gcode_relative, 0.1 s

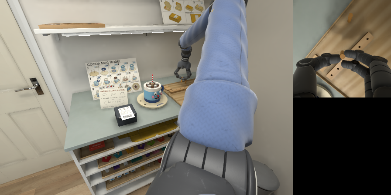R 357 -1156 101, 4 -15 -99, -100 -5 -3, 3, tips 0 -14 158, 15 14 161, -15 8 158. Base. Head -60 32. Camera 98 -88 561, 43 -73 -53, -86 -51 0

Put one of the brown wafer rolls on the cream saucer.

G91 G1 X-9.0 Y22.3 Z3.4 A0.3 B-0.1 C-2.1 S0.0
